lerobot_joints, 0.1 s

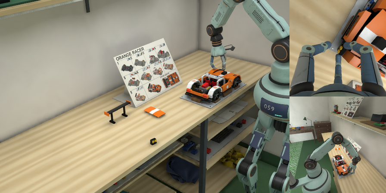R joints 104 45 102 6 47 -110, -157 -440 67, -2 22 -97, 100 2 -2, 37, tips 0 -28 147, 21 14 145, -21 15 145. Torso joints 261. Base. Camera 1649 602 928, -65 -61 -45, -67 74 -5
{"j1.pos": 103.5, "j2.pos": 44.8, "j3.pos": 102.3, "j4.pos": 5.6, "j5.pos": 47.4, "j6.pos": -109.7, "grip.pos": 26, "thumb_x.pos": 0.0, "thumb_y.pos": -27.7, "thumb_z.pos": 146.9, "index_x.pos": 21.4, "index_y.pos": 14.0, "index_z.pos": 145.2, "middle_x.pos": -21.1, "middle_y.pos": 14.6, "middle_z.pos": 145.2, "t1.pos": 260.7, "forward.pos": 0.0, "left.pos": 0.0, "turn_left.pos": 0.0}

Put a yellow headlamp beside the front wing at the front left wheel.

{"j1.pos": 103.6, "j2.pos": 44.9, "j3.pos": 102.0, "j4.pos": 5.6, "j5.pos": 47.5, "j6.pos": -109.7, "grip.pos": 26, "thumb_x.pos": 0.0, "thumb_y.pos": -27.8, "thumb_z.pos": 146.8, "index_x.pos": 22.1, "index_y.pos": 14.6, "index_z.pos": 145.3, "middle_x.pos": -22.1, "middle_y.pos": 14.6, "middle_z.pos": 146.2, "t1.pos": 260.7, "forward.pos": -0.1, "left.pos": -0.1, "turn_left.pos": 0.0}
